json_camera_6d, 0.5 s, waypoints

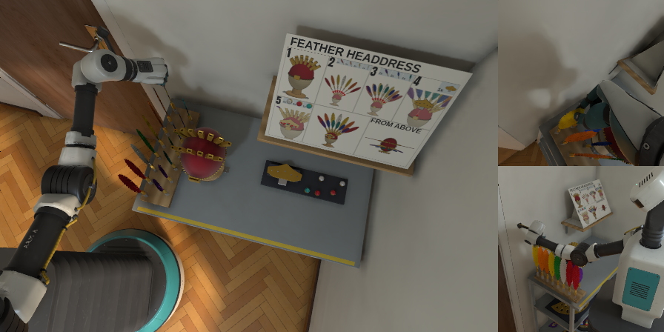R -284 -285 1002, -3 7 100, 95 -29 5, 0, tips 15 39 124, 17 52 126, 6 44 64, -10 41 57, -21 41 51. Base. Camera 1171, 1 -28 -96
{"arm": {"position": [-0.284, -0.285, 1.002], "rotation": [-0.297, -0.953, 0.057, 0.954, -0.295, 0.047], "gripper": 0.000, "thumb": [0.015, 0.039, 0.124], "index": [0.017, 0.052, 0.126], "middle": [0.006, 0.044, 0.064], "ring": [-0.010, 0.041, 0.057], "little": [-0.021, 0.041, 0.051]}, "base": [0.000, 0.000, 0.000]}

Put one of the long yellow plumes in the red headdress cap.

{"arm": {"position": [-0.273, -0.294, 0.965], "rotation": [-0.299, -0.953, 0.051, 0.954, -0.297, 0.038], "gripper": 0.000, "thumb": [0.017, 0.051, 0.120], "index": [0.019, 0.041, 0.121], "middle": [0.006, 0.045, 0.063], "ring": [-0.010, 0.043, 0.056], "little": [-0.021, 0.042, 0.051]}, "base": [0.000, 0.000, 0.000]}
